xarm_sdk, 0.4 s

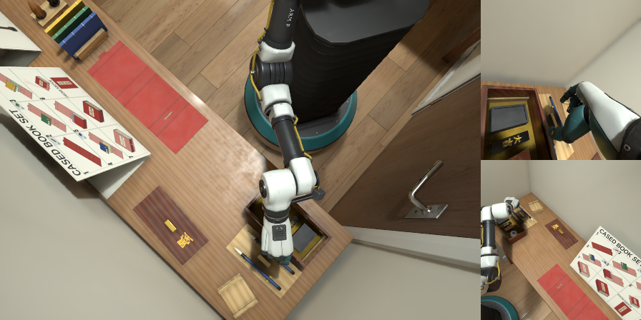R 601 -370 109, 26 -8 -96, 95 -17 27, 38, tips 15 10 124, 15 83 125, 6 44 74, -10 40 66, -22 39 60. Base. Camera 493 -449 1084, -15 4 -99, 27 96 0
arm.set_servo_cartesian([601.0, -370.5, 108.9, 164.4, 2.0, 79.3])
arm.set_gripper_position(337)
arm.move_thumb(15.0, 10.4, 124.1)
arm.move_index(15.3, 83.1, 125.1)
arm.move_middle(6.1, 43.8, 74.3)
arm.move_ring(-9.9, 40.0, 65.9)
arm.move_little(-21.5, 39.4, 59.6)
base.move(0.0, 0.0, 0.0)

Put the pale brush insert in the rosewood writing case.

arm.set_servo_cartesian([610.7, -384.2, 103.3, 166.1, 14.5, 91.2])
arm.move_thumb(15.1, 10.5, 124.2)
arm.move_index(15.4, 83.3, 125.1)
arm.move_middle(6.4, 43.6, 74.0)
arm.move_ring(-9.9, 40.1, 65.7)
arm.move_little(-21.4, 39.6, 58.9)
base.move(0.0, 0.1, 0.0)
